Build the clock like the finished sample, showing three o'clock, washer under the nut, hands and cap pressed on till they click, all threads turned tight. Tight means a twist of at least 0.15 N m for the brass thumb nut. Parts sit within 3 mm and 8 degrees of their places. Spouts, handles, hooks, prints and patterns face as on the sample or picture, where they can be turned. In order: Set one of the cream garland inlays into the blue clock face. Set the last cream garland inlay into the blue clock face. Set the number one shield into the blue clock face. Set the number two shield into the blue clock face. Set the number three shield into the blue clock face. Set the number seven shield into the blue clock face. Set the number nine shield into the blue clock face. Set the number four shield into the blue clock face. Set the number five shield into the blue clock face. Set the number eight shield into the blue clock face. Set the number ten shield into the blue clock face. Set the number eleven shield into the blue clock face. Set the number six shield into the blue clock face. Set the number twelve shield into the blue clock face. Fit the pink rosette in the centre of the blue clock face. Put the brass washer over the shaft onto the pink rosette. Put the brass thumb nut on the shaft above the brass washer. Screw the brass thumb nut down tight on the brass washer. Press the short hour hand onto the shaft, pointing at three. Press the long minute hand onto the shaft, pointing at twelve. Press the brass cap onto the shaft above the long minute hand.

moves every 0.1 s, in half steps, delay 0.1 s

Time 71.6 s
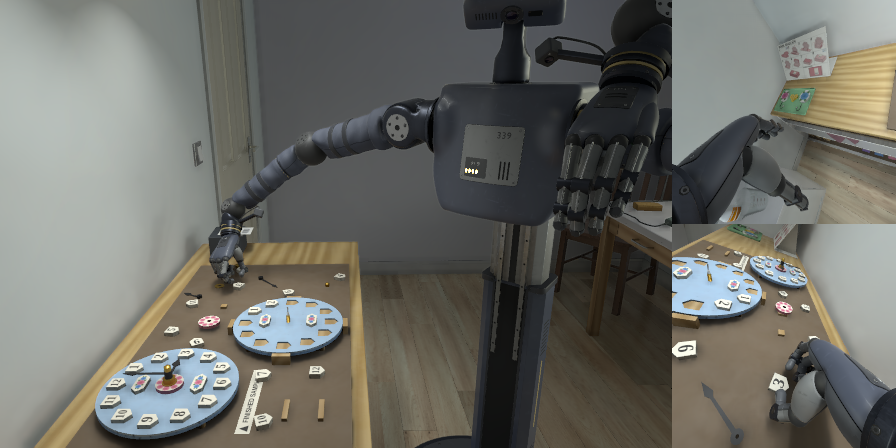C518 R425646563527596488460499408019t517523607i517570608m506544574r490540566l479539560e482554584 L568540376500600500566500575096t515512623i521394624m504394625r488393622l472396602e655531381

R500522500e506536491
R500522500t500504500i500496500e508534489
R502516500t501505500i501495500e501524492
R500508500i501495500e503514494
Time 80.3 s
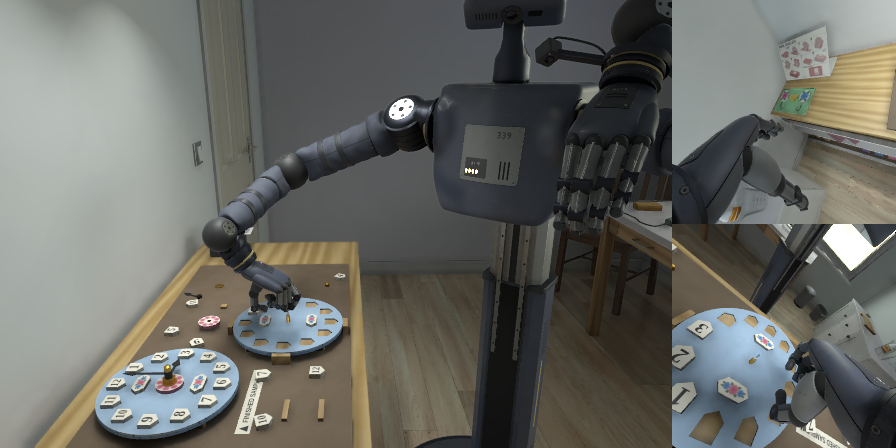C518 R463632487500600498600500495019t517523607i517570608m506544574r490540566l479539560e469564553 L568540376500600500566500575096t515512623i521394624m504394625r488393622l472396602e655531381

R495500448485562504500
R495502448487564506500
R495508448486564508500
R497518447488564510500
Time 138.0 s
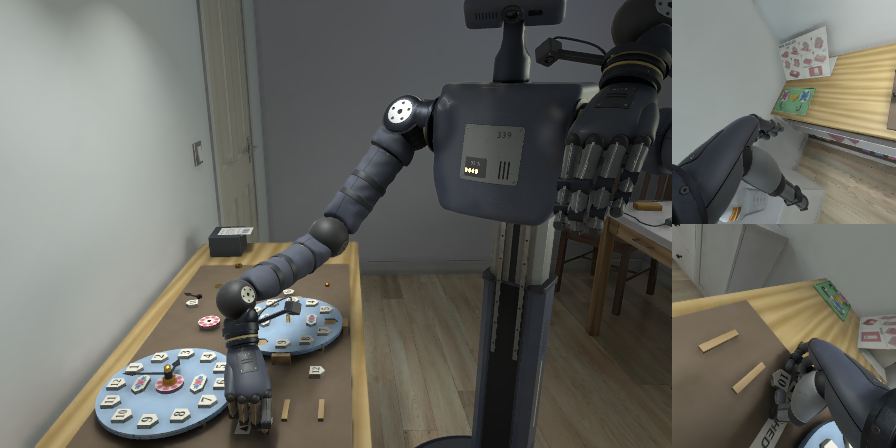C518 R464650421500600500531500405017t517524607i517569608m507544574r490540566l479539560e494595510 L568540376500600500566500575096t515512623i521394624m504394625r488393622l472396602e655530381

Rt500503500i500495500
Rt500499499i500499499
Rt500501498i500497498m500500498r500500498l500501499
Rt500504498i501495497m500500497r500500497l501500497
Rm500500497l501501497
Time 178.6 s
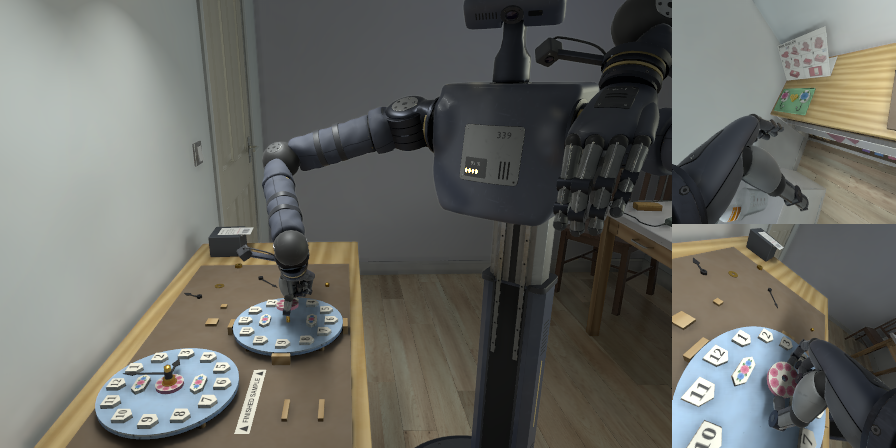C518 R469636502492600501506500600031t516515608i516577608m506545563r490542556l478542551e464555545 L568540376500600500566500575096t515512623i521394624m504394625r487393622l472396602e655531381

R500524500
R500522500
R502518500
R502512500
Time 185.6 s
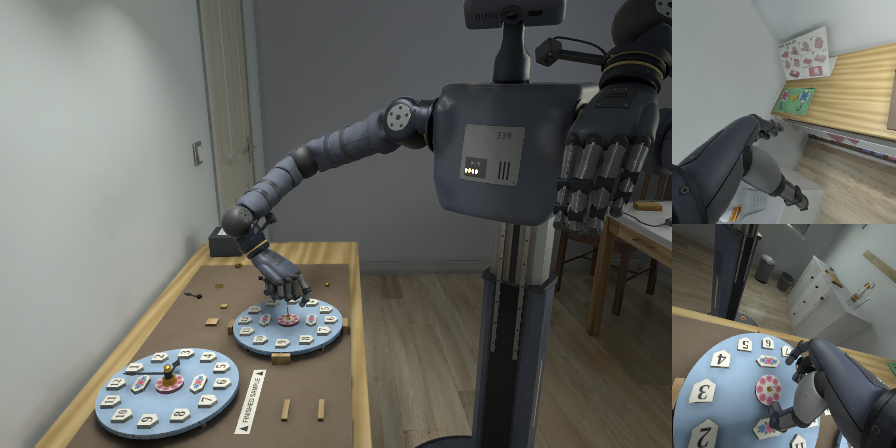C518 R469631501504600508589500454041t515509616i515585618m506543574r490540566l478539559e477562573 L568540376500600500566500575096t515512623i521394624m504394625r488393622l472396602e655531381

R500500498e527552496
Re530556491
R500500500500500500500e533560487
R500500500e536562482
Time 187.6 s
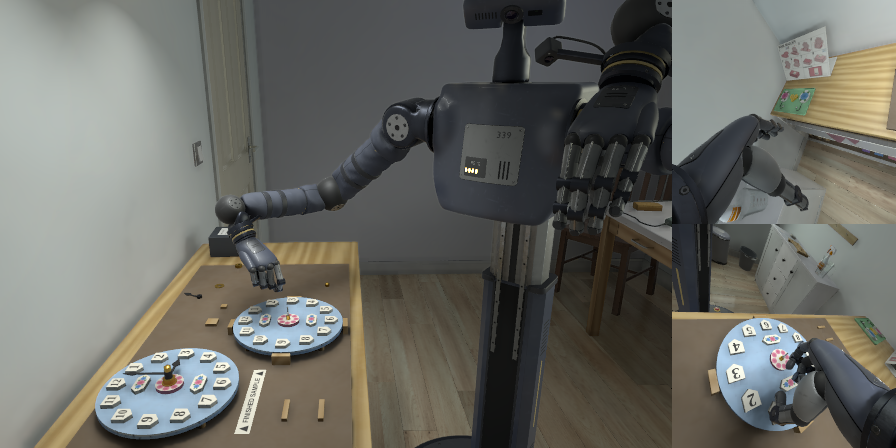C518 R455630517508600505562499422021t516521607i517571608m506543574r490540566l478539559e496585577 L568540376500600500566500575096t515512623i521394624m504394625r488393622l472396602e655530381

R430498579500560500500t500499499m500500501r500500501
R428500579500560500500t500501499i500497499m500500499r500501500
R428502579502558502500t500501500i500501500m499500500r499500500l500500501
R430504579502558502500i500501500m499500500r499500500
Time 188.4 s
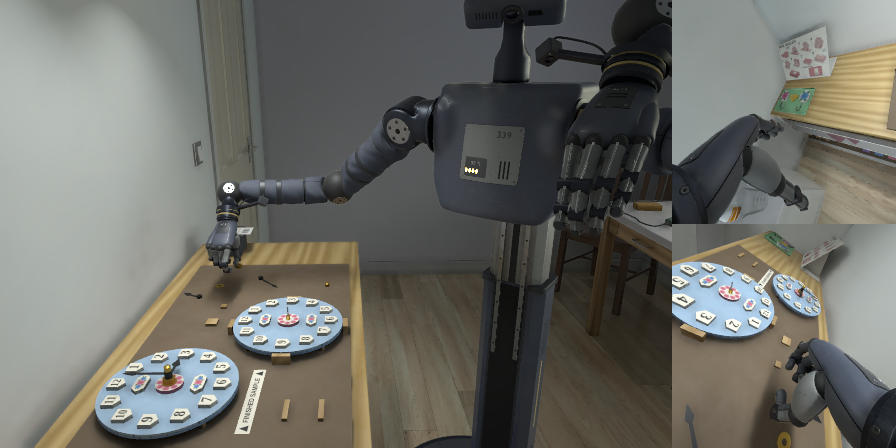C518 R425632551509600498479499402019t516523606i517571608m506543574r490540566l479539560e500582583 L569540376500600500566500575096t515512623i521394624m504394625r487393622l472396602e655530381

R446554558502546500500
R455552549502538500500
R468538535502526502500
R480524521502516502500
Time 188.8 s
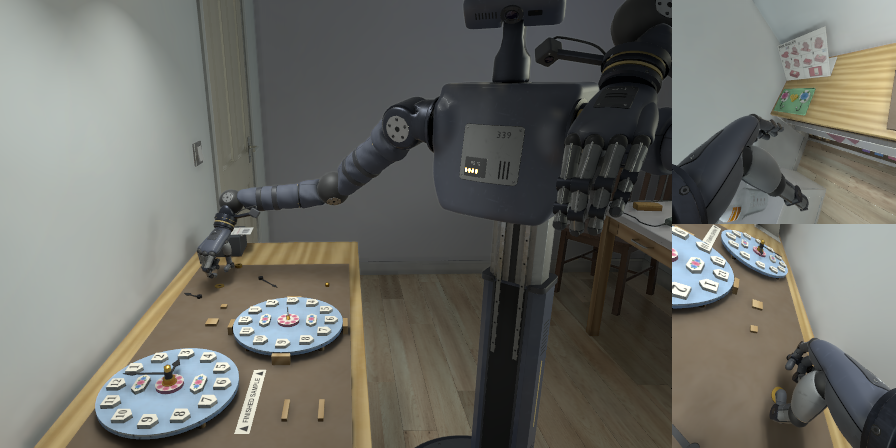C518 R413642564507600495447500415019t516523607i517571608m506543574r490541567l479539560e496582580 L568540376500600500566500575096t515512623i521394624m504394625r488393622l472396602e655530381

R490510509502508500500
hold
hold
hold
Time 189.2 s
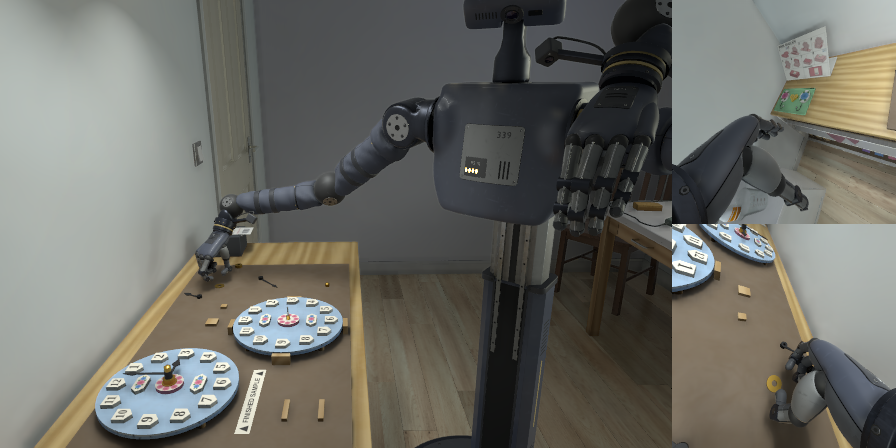C518 R410645567507600495441500419019t516523607i517571608m506543574r490541567l479539560e494582578 L568540376500600500566500575096t515512623i521394624m504394625r488393622l472396602e655530381

hold
R500504500
R502508500
R502516498
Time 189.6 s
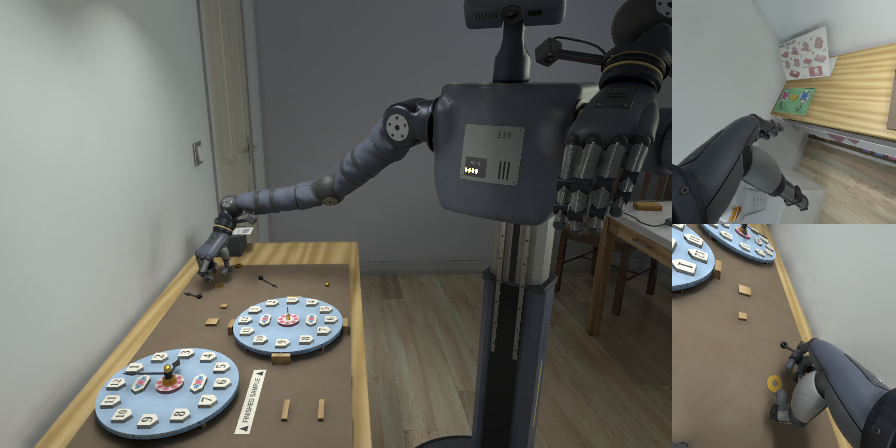C518 R410646567507600495441500419019t516523607i517571608m506543574r490541567l479539560e494582578 L568540376500600500566500575096t515512623i521394624m504394625r488393622l472396602e655530381

R502522498
R502524498
R500522500t501504500i501496500
R500516500t501505500i501495500
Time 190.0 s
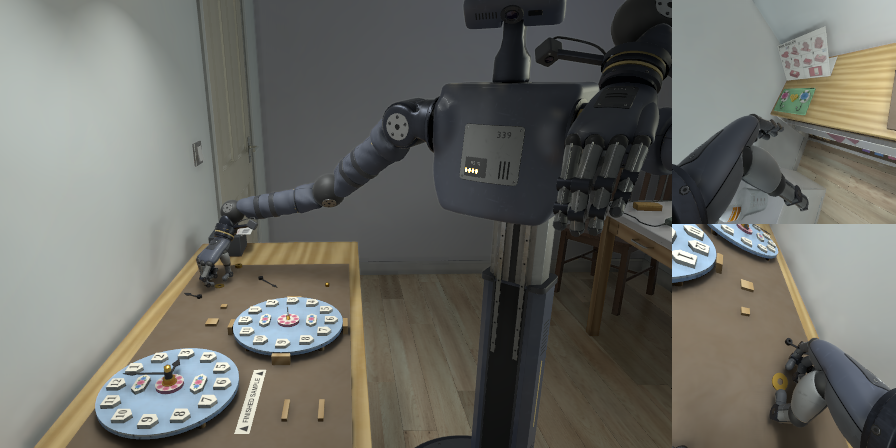C518 R411651567507600495441500419019t516523607i517571608m506543574r490541567l479539560e493583576 L568540376500600500566500575096t515512623i521394624m504394625r488393622l472396602e655530381

R500510500
Ri500495500
Rt500502500i500495500
Rt500499500i499500500
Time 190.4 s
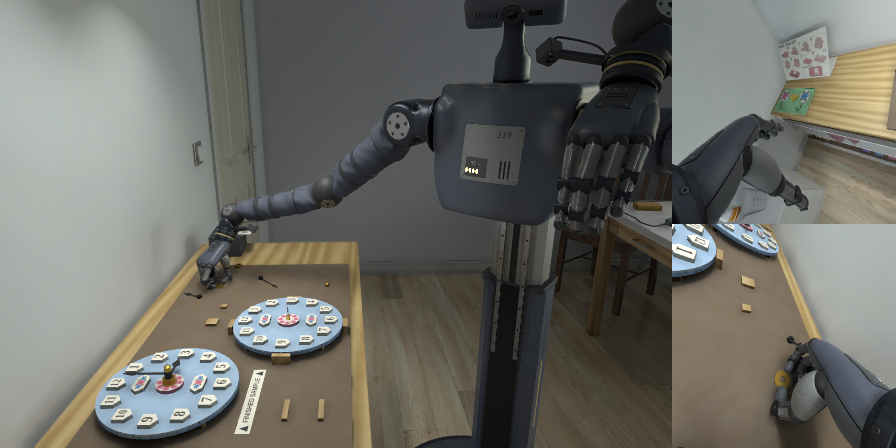C518 R411652567507600495441500419012t517527607i518565608m506543574r490541567l479539560e492583575 L569540376500600500566500575096t515512623i521394624m504394625r488393622l472396602e655530381

Rt500500499i500498499m500500499r500500499l500500499
Rt500502498i501497498m500500497r500500497l500500497
hold
Rt500504499i501496499m500500497r500500497
Rt500503499m500500497r500500497l501501498
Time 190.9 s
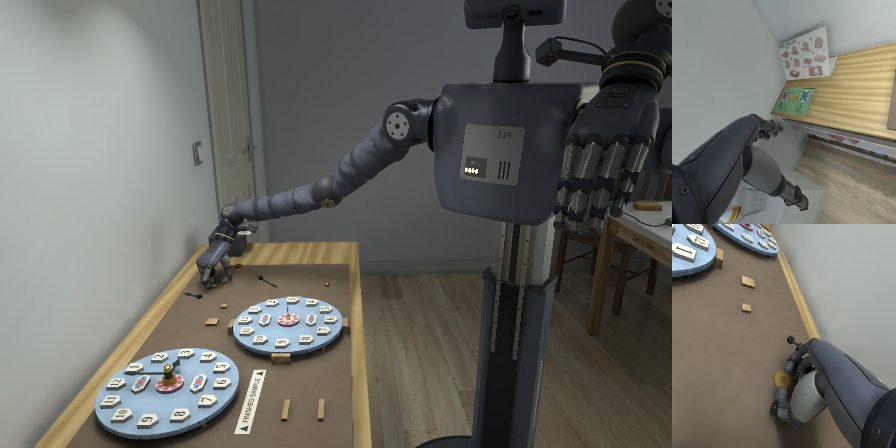C518 R410652567507600495441500419012t517527606i518565607m506543571r490540564l479539557e492583575 L569540376500600500566500575096t515512623i521394624m504394625r488393622l472396602e655530381

Rm500500497r500500497l501501498
Rm500500497r500500497l501501498
Rm500500497r500500497l500500498
hold
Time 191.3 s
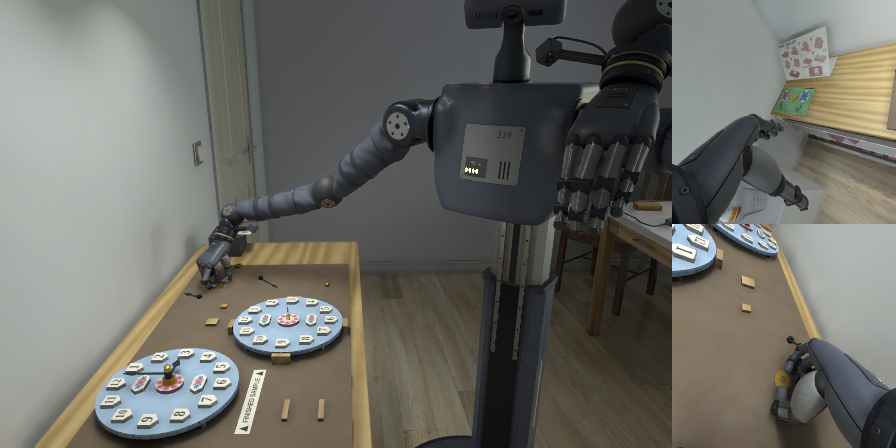C518 R410652567507600495441500419012t517527606i518565608m506544568r490540561l479540555e492583575 L569540376500600500566500575096t515512623i521394624m504394625r488393622l472396602e655530381

Rm500501497r500501498l500500498
hold
hold
R500498500i500495498r499501499l500501499
R502490498
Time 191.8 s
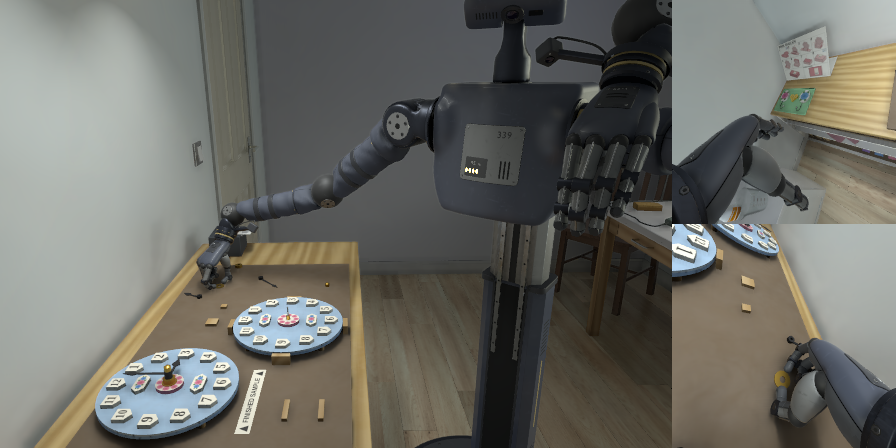C518 R410652567507600495441500419012t517528607i518565608m506545564r490541558l479540553e492583575 L569540376500600500566500575096t515512623i521394624m504394625r488393622l472396602e655530381

R508476491
R515462482
R530450469
R542442454
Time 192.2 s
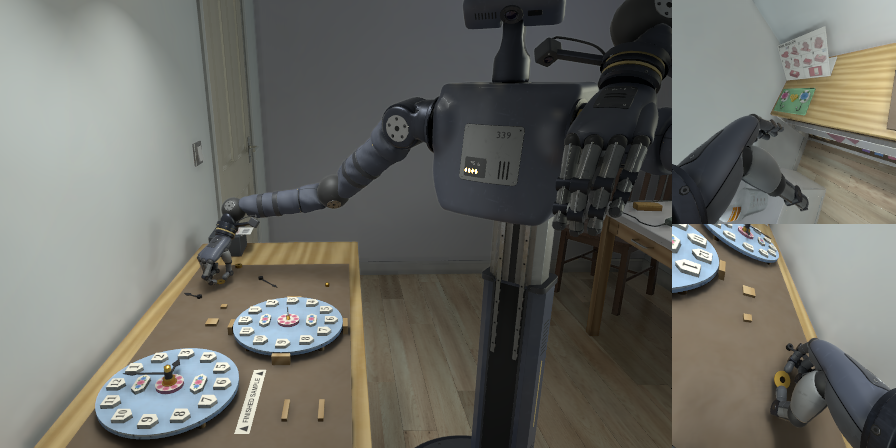C518 R413646564507600496441500419012t518528607i517565608m506545564r490542558l478541552e497584578 L568540376500600500566500575096t515512623i521394624m504394625r488393622l472396602e655530381

R552444442
R558448435
R560460431
R563474428498500500500e548514514
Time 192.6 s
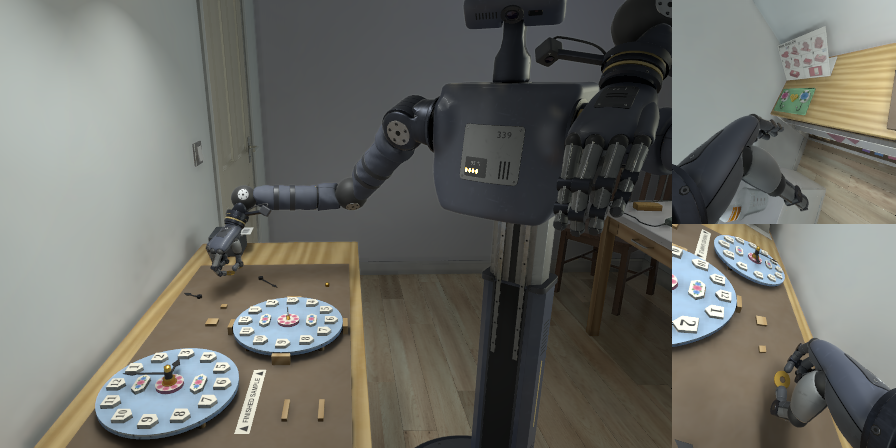C518 R424635552506600496441501419012t518528607i517565608m506545564r490542558l478541552e509588585 L568540376500600500566500575096t515512623i521394624m504394625r488393622l472396602e655530381

R566486424
R568496422
R570500423
R570500423
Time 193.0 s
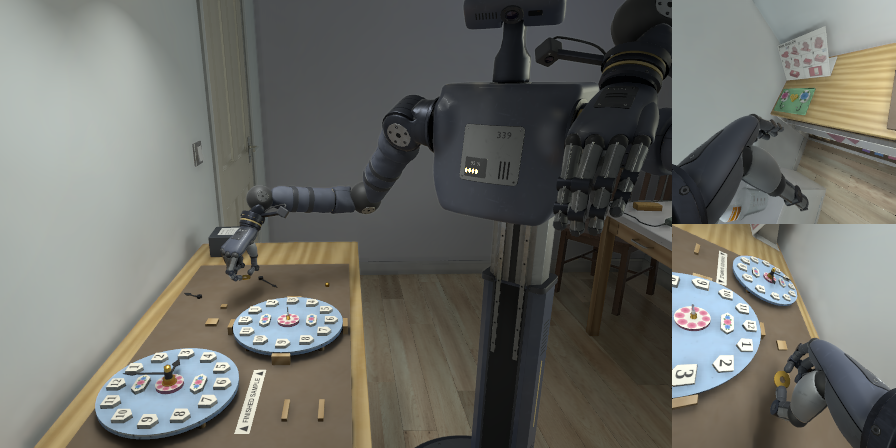C518 R438632535506600496441500420012t518528607i517565608m506545564r490542558l478541552e520591587 L568540376500600500566500575096t515512623i521394624m504394625r488393622l472396602e655531381

R570500423
R568502422
R568504422
R568504422
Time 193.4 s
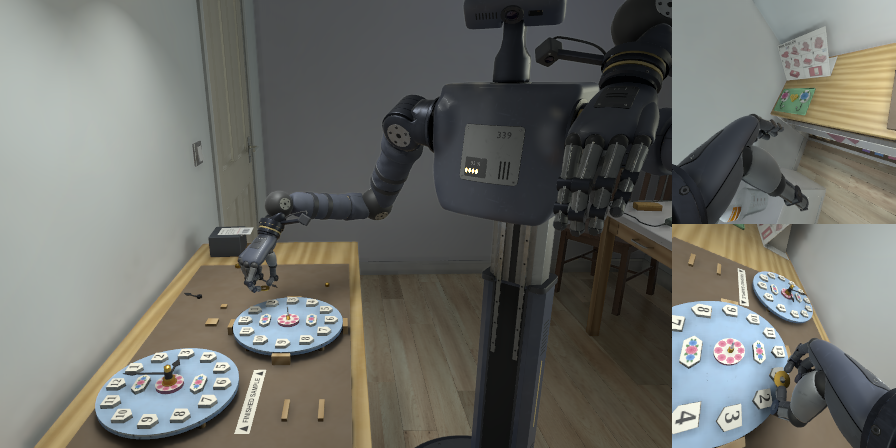C518 R453633518506600496441500420012t518528607i517565608m506545564r490542558l478541552e527595584 L568540376500600500566500575096t515512623i521394624m504394625r488393622l472396602e655531381

R563506430e527526472
R553506440e525526472
R538504458
R522502475
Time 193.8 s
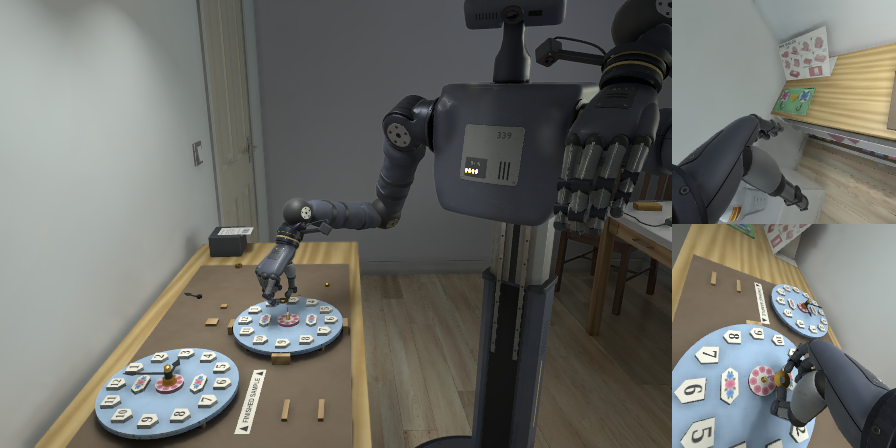C518 R466634504506600495441500420012t518528607i517565608m506545564r490542558l478541552e533601579 L569541376500600500566500575096t515512623i521394624m504394625r488393622l472396602e655531381

R510502490
hold
hold
hold
hold
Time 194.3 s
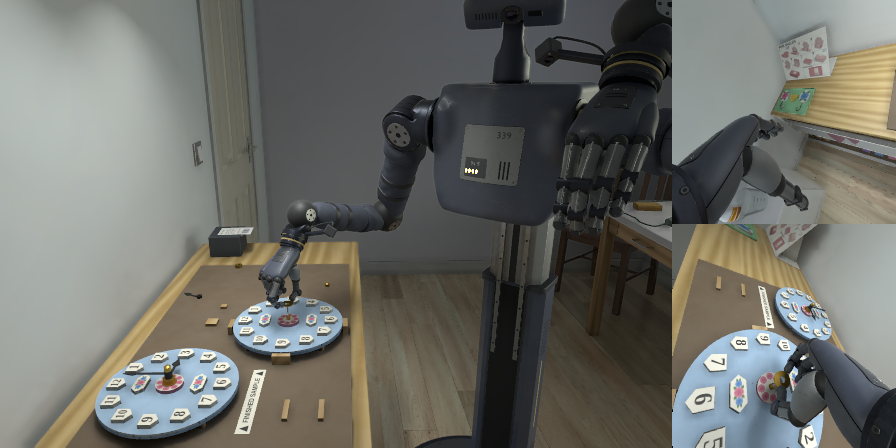C518 R468634502506600495441500419012t518528607i517565608m506545564r490542558l478541552e534602577 L568540376500600500566500575096t515512623i521394624m504394625r488393622l472396602e655531381

R500502502
R500506502
R502514502
R502520502
R500524502
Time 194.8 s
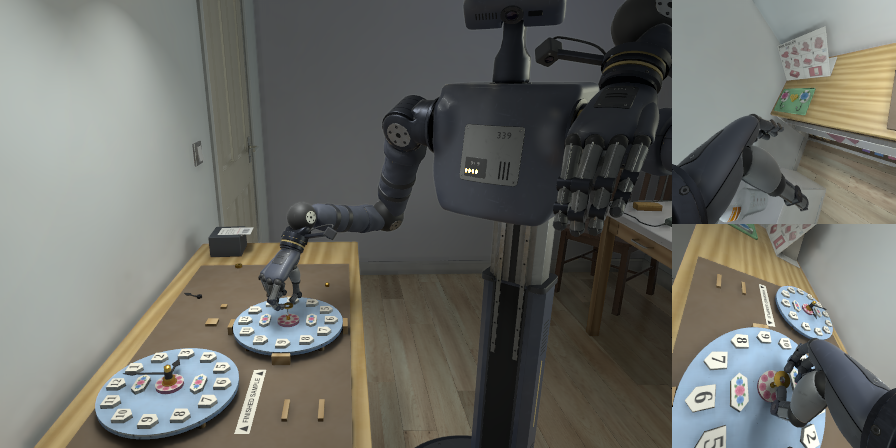C518 R468636502507600495441500419012t518528607i517565608m506545564r490542558l478541552e535602577 L568540376500600500566500575096t515512623i521394624m504394625r488393622l472396602e655531381

R500526502
R500524500498500498500
R500518500
R500510500500500500500
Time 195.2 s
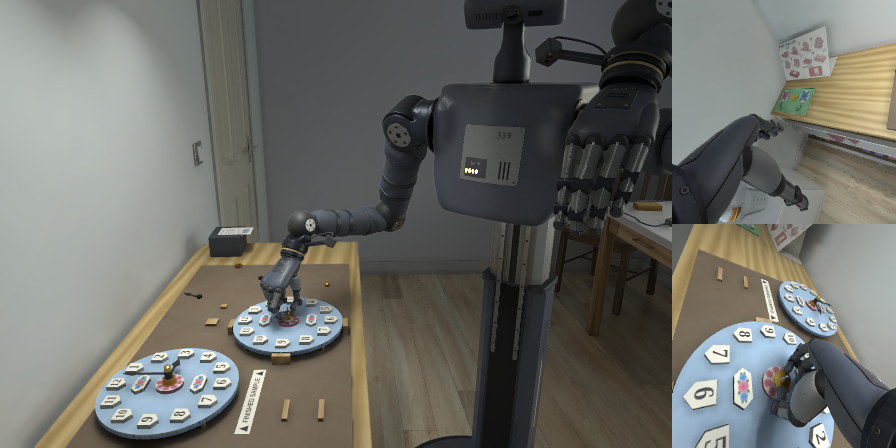C518 R468641502508600495441500419012t518528607i517565608m506545564r490542558l478541552e536602577 L568540376500600500566500575096t515512623i521394624m504394625r488393622l472396602e655531381

R500506500
Rt498502498
hold
hold
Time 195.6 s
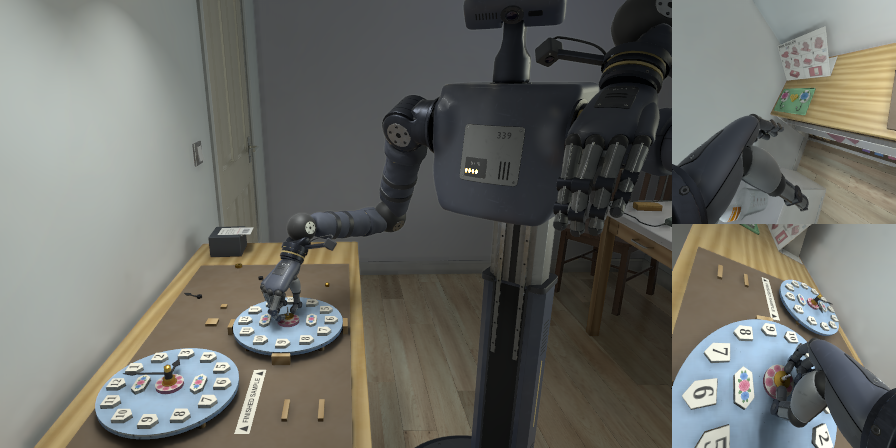C518 R468643502507600495441500419012t517528607i517565608m506545564r490542558l478541552e536602577 L568540376500600500566500575096t515512623i521394624m504394625r488393622l472396602e655531381

R500504500
R500508500498500498500t500501499i501496498
R500508500t500501500i500499500
R500504500t500499500i500501500
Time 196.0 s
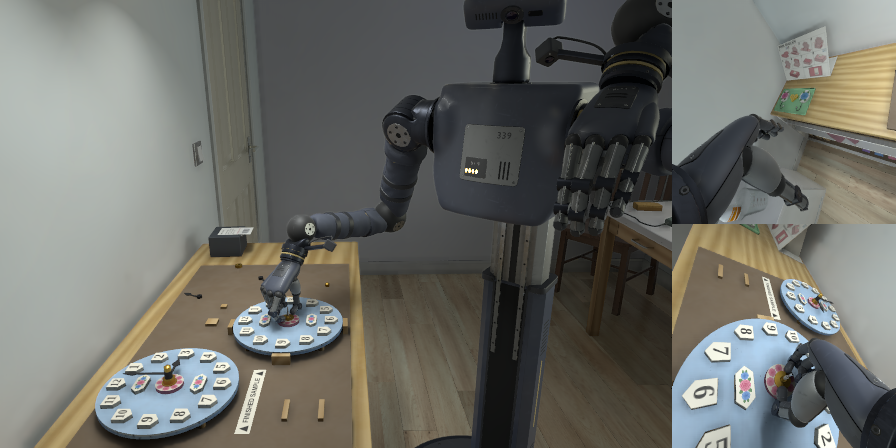C518 R468644502508599494441500419012t516528606i517565608m506545564r490542558l478541552e537603577 L568540376500600500566500575096t515512623i521394624m504394625r487393622l472396602e655531381

Rt500498500i500502500
Rt500496501i500504500
Rt500496500i499505500m500499504r500499502l500499502
Rm500500506r501497503l500500503
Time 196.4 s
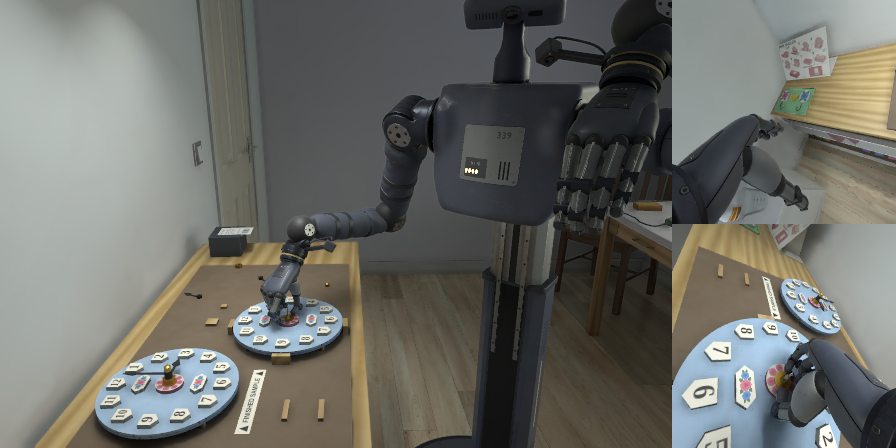C518 R468644502508599494441500419016t516525607i517568608m506545564r490542558l478541552e537603577 L568540376500600500566500575096t515512623i521394624m504394625r488393622l472396602e655531381

Rm500500506r501498503
Rm500500505r500498503l500500503
Rr500500502
R500494500r500500502
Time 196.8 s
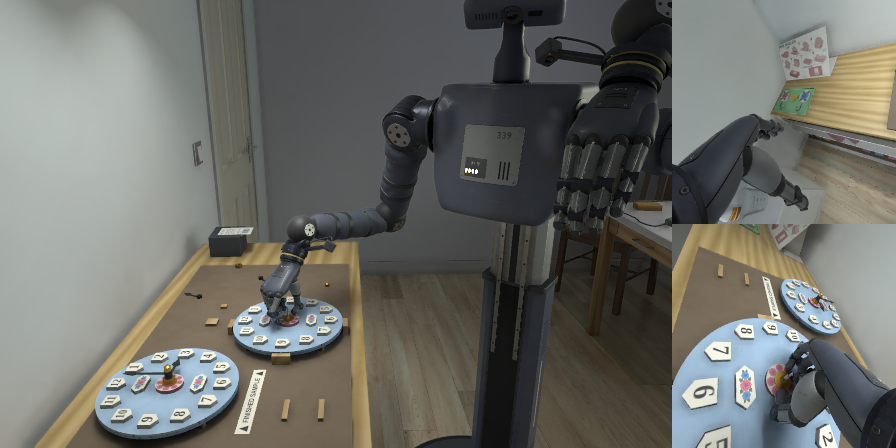C518 R468644502508599494441500419019t517523606i517571608m506544572r490539561l478541556e537603577 L568540376500600500566500575096t515512623i521394624m504394625r488393622l472396602e655531381

R499488504500502500500m500500501r500500502l500500501
R493480515500510500500m500500501r500500502l500500501
R485476530500522498500t500502500i500499500m500500502r500501503l501498503
R475478551500538500500t500503499i500497499m500499500r500501502l501498502
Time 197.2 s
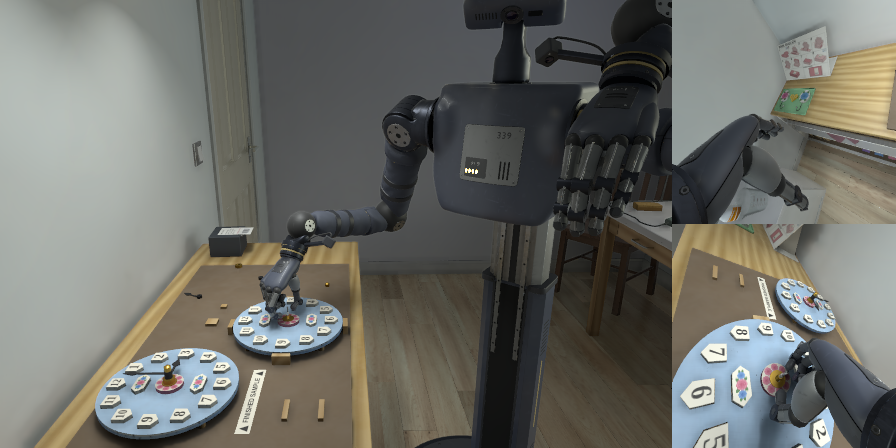C518 R467641504508599494437500423019t517523606i517571608m506544573r490539564l478541557e537602577 L568540376500600500566500575096t515512623i521394624m504394625r488393622l472396602e655531381

R466484569500552500500t500502500i500497500m500500501r500501502l501499502
R462490583500560500500t500502499i500498499m500500499r500501500e548512478
R459494588502566500500t501501500i500499500m500500501r500500501
R456496590502568500500i500498499m500500499r500500499
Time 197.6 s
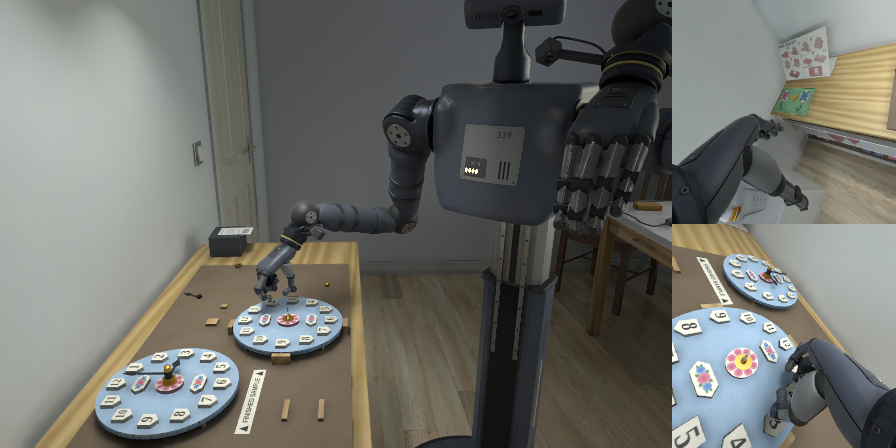C518 R459638520505599491412500453015t517526606i517568607m506543574r490540566l479539560e545604575 L568540376500600500566500575096t515512623i521394624m504394625r488393622l472396602e655531381

R456498590502568500500i500500501m500500501r500500501e510508488
R456500590502568500500i500501500e499504496
R454500592502568500500e486502500
R454500590502568500500e480508486
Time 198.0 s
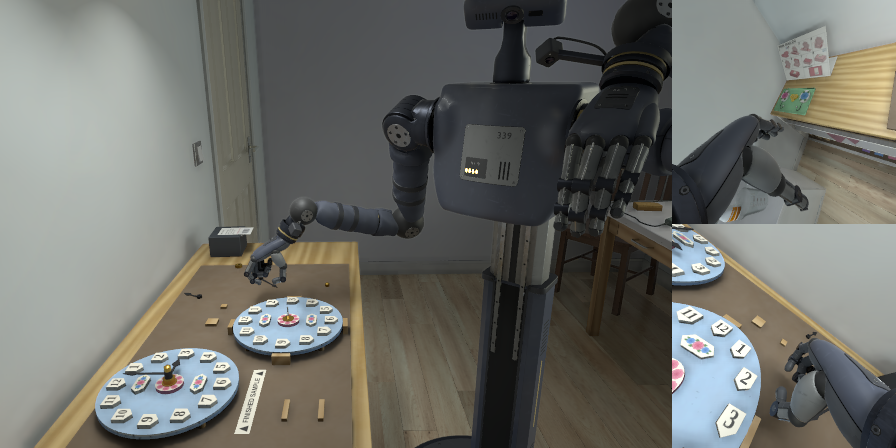C518 R450637539500599490400501502015t518526606i517568608m506543574r490540566l479539560e548606572 L569540376500600500566500575096t515512623i521394624m504394625r488393622l472396602e655531381

R454500590502568500500e473516469
R455500588502568500500r500500499
R455500588502568500500
R455500588502568500500
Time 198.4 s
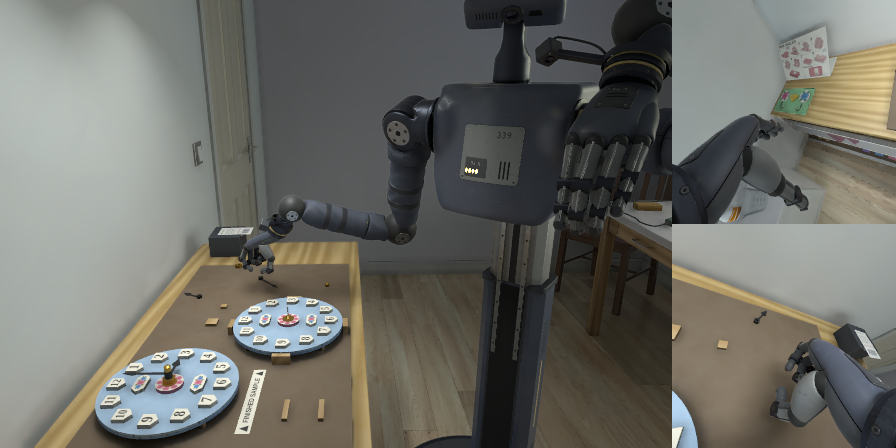C518 R440637559496600491414501551015t518526606i517569607m506543575r490540566l479539560e542608566 L569540376500600500566500575096t515512623i521394624m504394625r487393622l472396602e655531381

R454502590502568498500
R454506590502568498500e423498473
R455512588502568500500e419490478
R453520587502568500500e412484479
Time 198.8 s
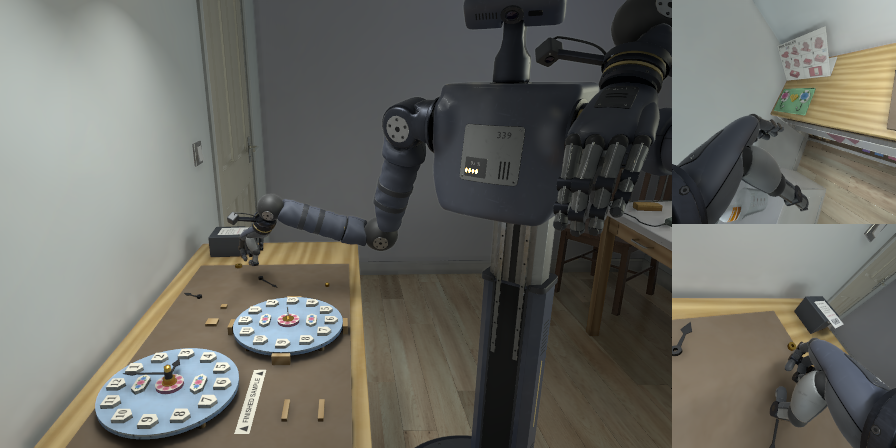C518 R431638578493600495449501586015t518526606i517569607m506543575r490540566l479539560e528610559 L568540376500600500566500575096t515512623i521394624m504394625r488393622l472396602e655531381

R453526587502566498500e405474484
R456528582500562498500e406464490
R461524573500556500500
R473518550502540500500
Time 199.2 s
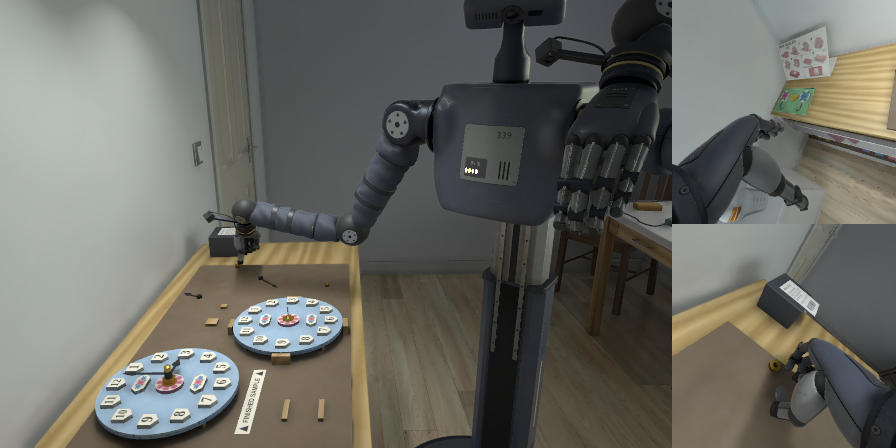C518 R422644597492600499495501600015t518526606i517569607m506543575r490540566l479539560e509604556 L568540376500600500566500575096t515512623i521394624m504394625r488393622l472396602e655531381

R485510530502524498500
R494504513
R497498506500504500500
hold
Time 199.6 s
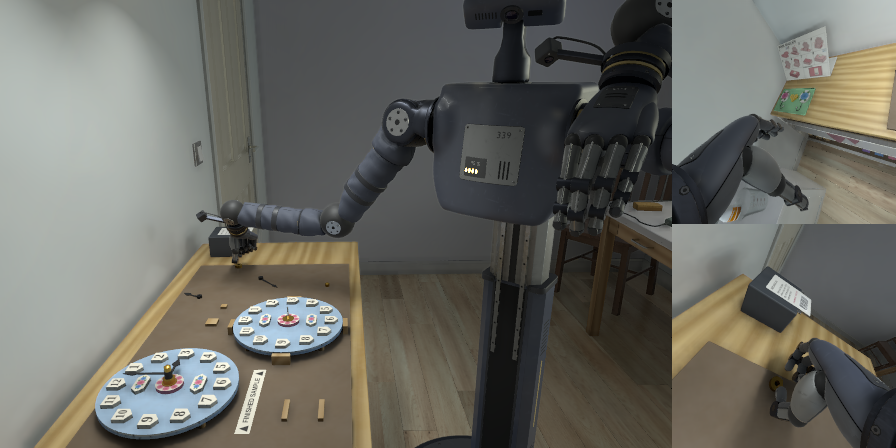C518 R419646603492600501511500599015t518526606i517569607m506543575r490540566l479539560e499599556 L568540376500600500566500575096t515512623i521394624m504394625r487393622l472396602e655531381

hold
hold
R500504498
R500508498
R500514498
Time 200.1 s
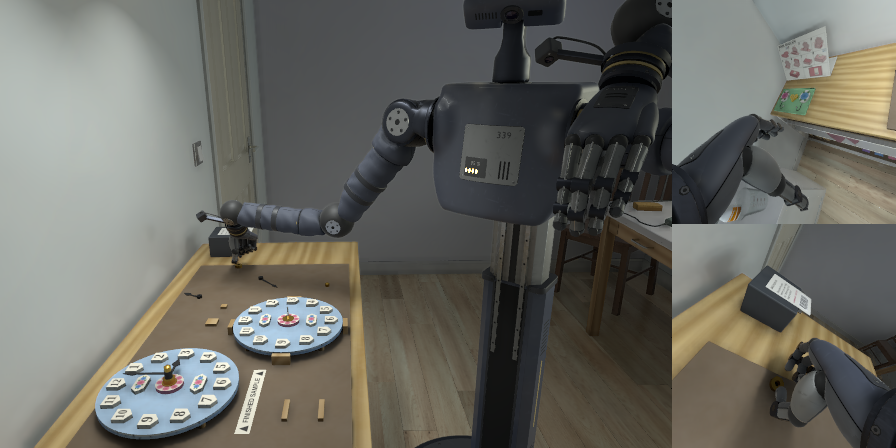C518 R419646603492600501511500599015t518526606i517569607m506543575r490540566l479539560e499598556 L568540376500600500566500575096t515512623i521394624m504394625r488393622l472396602e655531381

R500520498
R500524498
R500522500t500504500i500496500
R500514500t500505500
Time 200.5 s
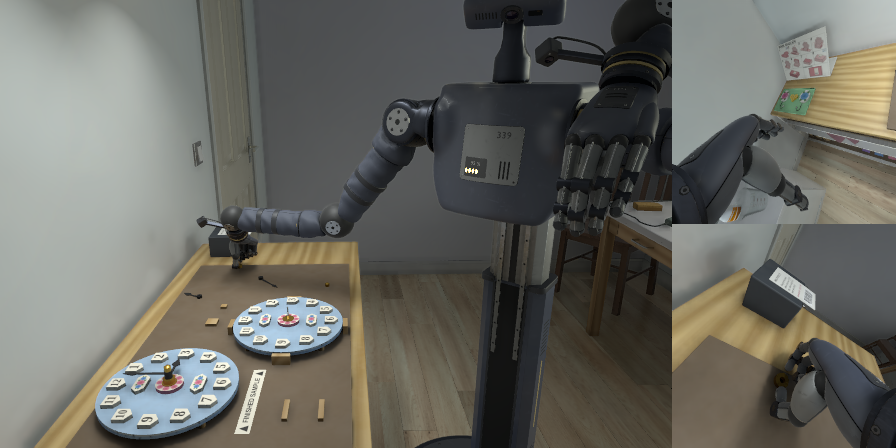C518 R419651602492600501511500599015t518526606i517569607m506543575r490540566l479539560e498599555 L568540376500600500566500575096t515512623i521394624m504394625r488393622l472396602e655531381

R500508500i501495500
Ri501495500
Rt500498500i500499500m500500499
Rt500501499i500497499m500500498r500500498l500500498
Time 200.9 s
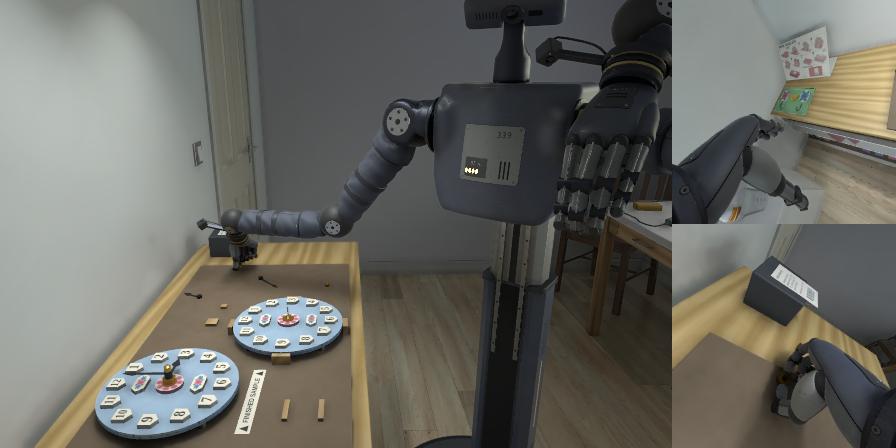C518 R419652602492600501511500599009t517530606i518565608m506543575r490540566l479539560e498598555 L569540376500600500566500575096t515512623i521394624m504394625r487393622l472396602e655531381

Rt500504498i500496497m500500497r500500497
Rm500500497l501500497
Rt501506498i501494498m500500497r500500497
Rm500500497r500500497l501501498
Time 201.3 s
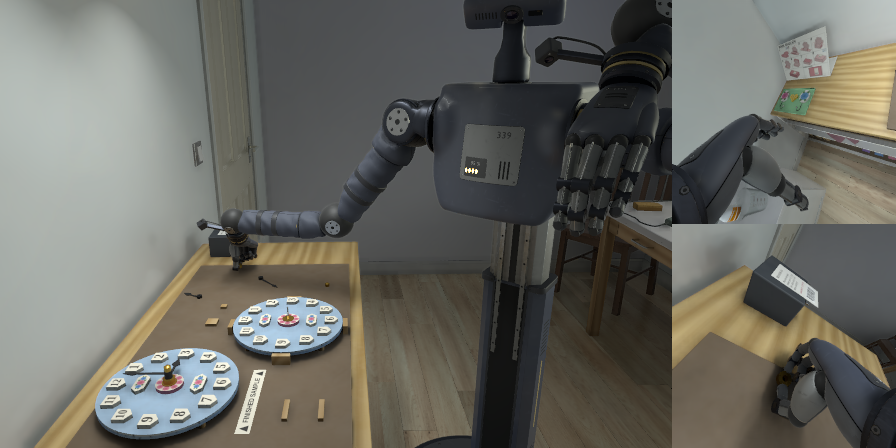C518 R419652602492600501511500599009t517530605i518564607m506543571r490540563l479539557e498598555 L568540376500600500566500575096t515512623i521394624m504394625r488393622l472396602e655531381

Rm500500497l500500498
Rm500500497r500500497l500500498
Rm500500497l500500498
hold
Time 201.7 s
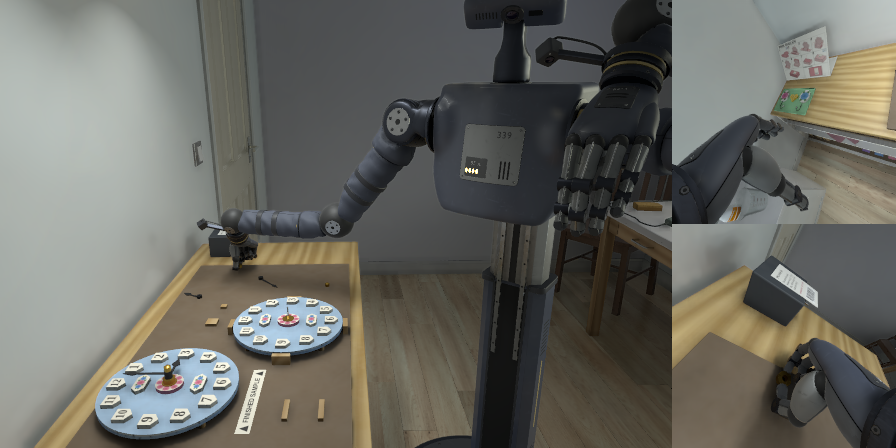C518 R419652602492600501511500599008t518530606i518564607m506544567r491540560l479540555e498598555 L569540376500600500566500575096t515512623i521394624m504394625r488393622l472396602e655531381

R500496500m500500497r499501498l500501498
R500488500500498500500
R503476494500490500500
R509468485500478500500t500505498m500501498r500501498l500501498
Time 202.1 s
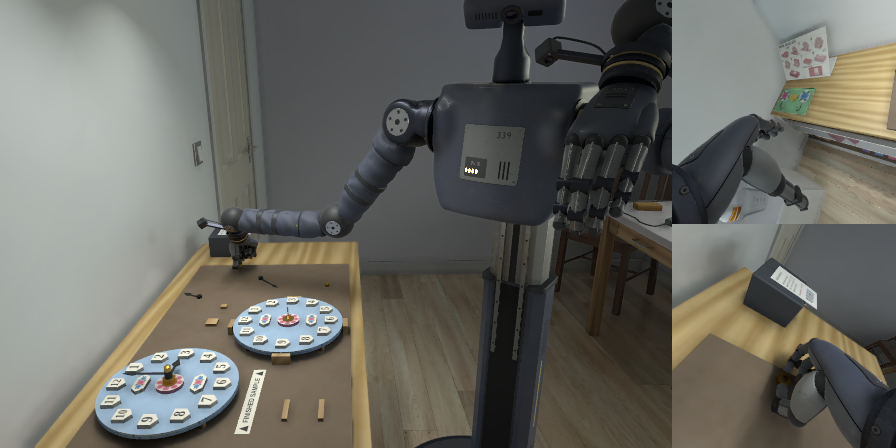C518 R419650602492600501510500600008t518530606i518564608m506544564r490541558l479541553e499599555 L568540376500600500566500575096t515512623i521394624m504394625r488393622l472396602e655531381

R515466472500460500500
R521466463500446500500
R524468455500438500500r500502499
R524470453500434500500e577520533
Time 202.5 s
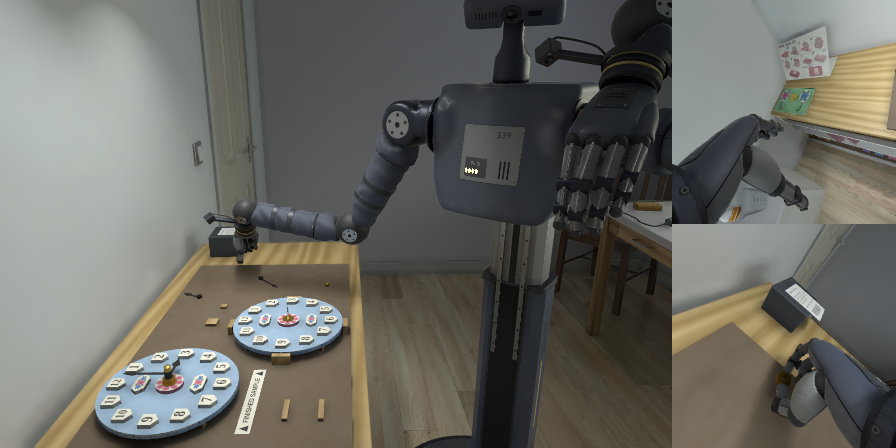C518 R422643596493600498478500597009t518530606i518564608m506545563r490541556l478542551e509604557 L568540376500600500566500575096t515512623i521394624m504394625r488393622l472396602e655531381

R524472453500432500500e574510543
R524472453500430502500
R522472453498430502500
R522472453498432500500
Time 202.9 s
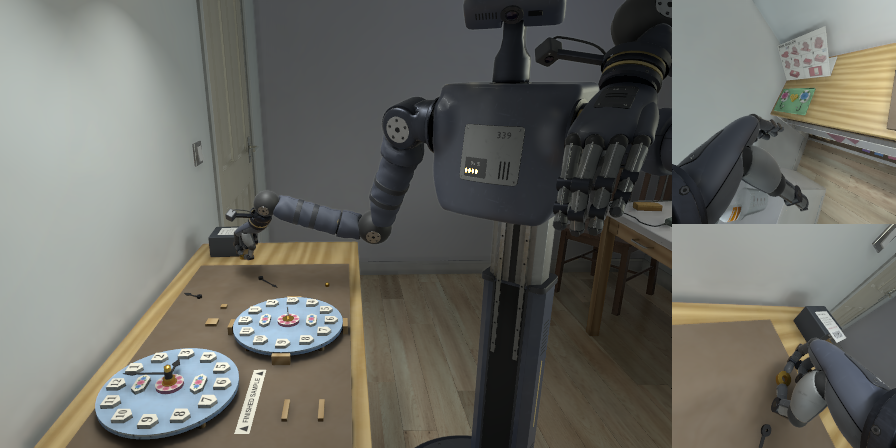C518 R428637585494600495433499574009t518530606i518564608m506545563r490543556l478542551e525607565 L568540376500600500566500575096t515512623i521394624m504394625r488393622l472396602e655531381

R522476453500432500500
R522484453500432500500
R524490453498432500500
R522496453498430500500
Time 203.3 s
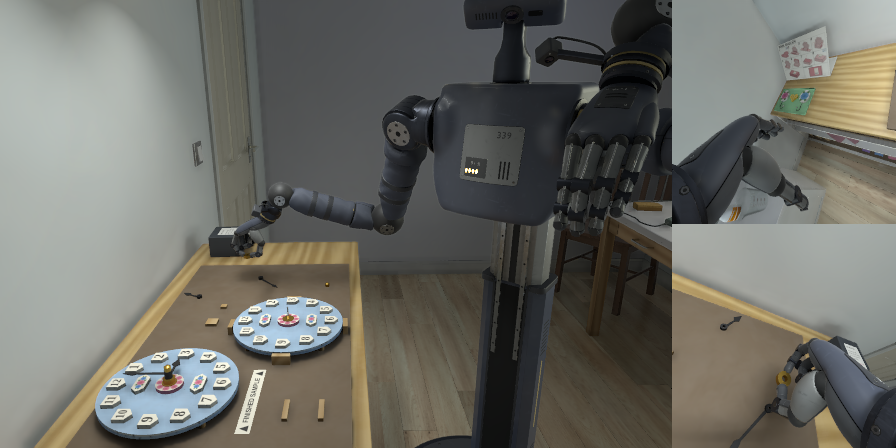C518 R433633575497600493405500532009t518530606i518564608m506545563r490543556l478542551e534604575 L568540376500600500566500575096t515512623i521394624m504394625r488393622l472396602e655531381

R522498453498430500500
R522500453498432500500
R522500453498432500500
R520502453498432500500
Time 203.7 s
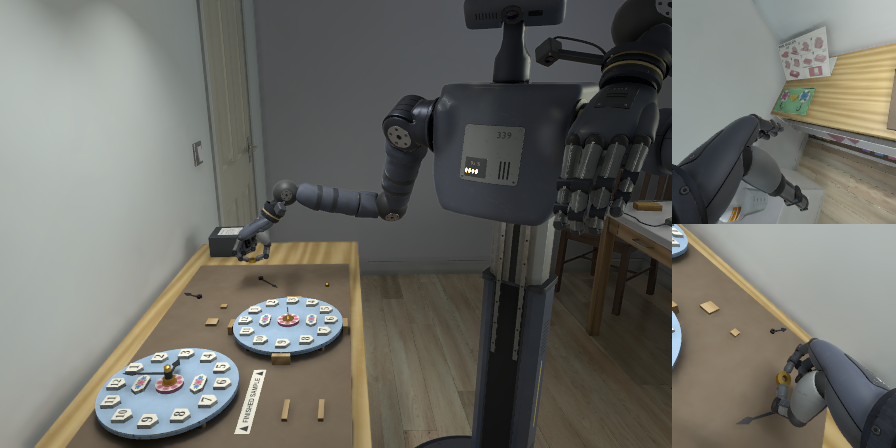C518 R437632566501600493401500487009t518530606i518564608m506545563r490543556l478542551e538597585 L568540376500600500566500575096t515512623i521394624m504394625r488393622l472396602e655531381

R520502453500432500500
R522502453500432500500
R522500453498432498500
R522500453498432498500
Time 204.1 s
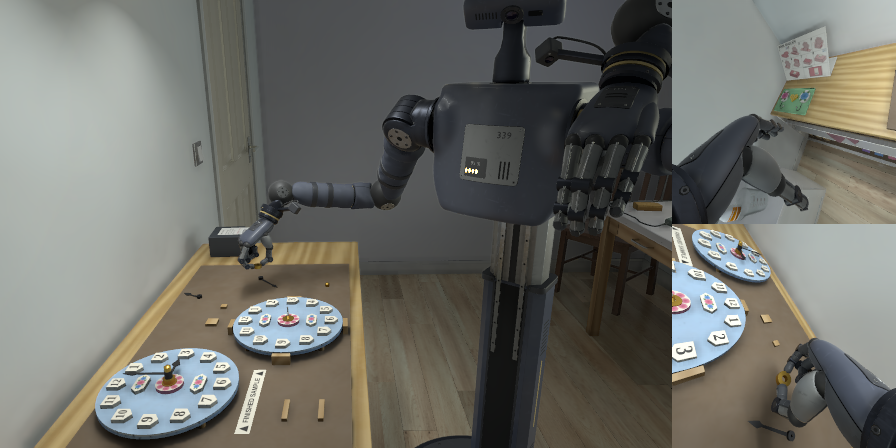C518 R443632554505600494424500435009t518530606i518564608m506545563r490543556l478542551e535590592 L568540376500600500566500575096t515512623i521394624m504394625r488393622l472396602e655531381

R523500451500432500500
R523500451500432500500
R522498453500430500500
R522498453500430500500
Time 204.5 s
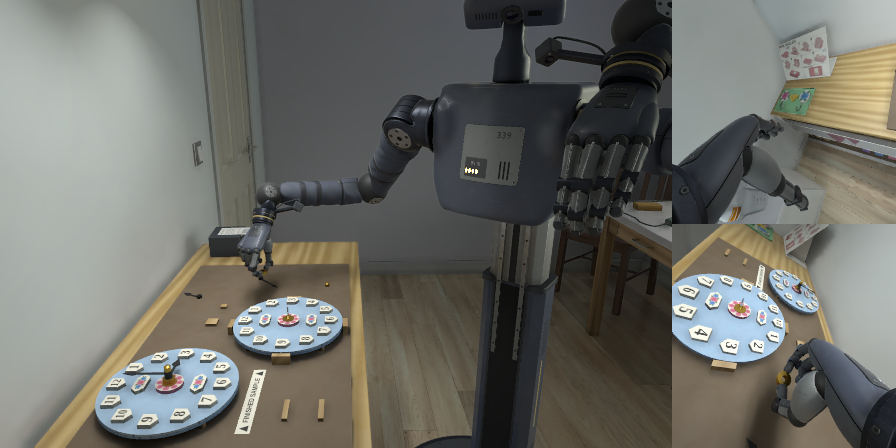C518 R448632543507600498466500406009t518530606i518564608m506545563r490543556l478542551e525586594 L568540376500600500566500575096t515512623i521394624m504394625r488393622l472396602e655531381

R523500451500432500500
R524500451498432500500
R524500451498432500500
R524500451500432500500
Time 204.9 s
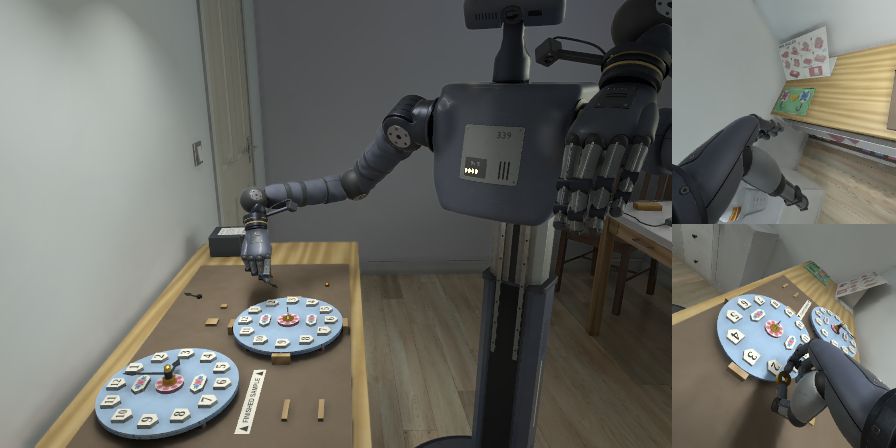C518 R453632533508600501517500402009t518530606i518564608m506545563r490543556l478542551e513582592 L568540376500600500566500575096t515512623i521394624m504394625r488393622l472396602e655531381

R524500451500432500500
R524502451500432500500
R524502451500432498500
R524502451500432498500
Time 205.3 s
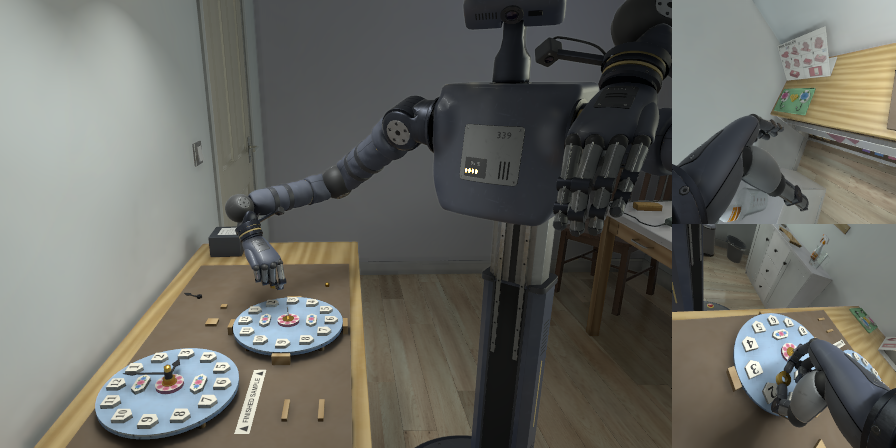C518 R458633522506600505564500423009t518530606i518564608m506545563r490543556l478542551e499579586 L568540376500600500566500575096t515512623i521394624m504394625r488393622l472396602e655531381

R524502451500434500500
R524504451500432500500e457504442
R527504450500432500500e451490443
R526504452500434500500e451482445
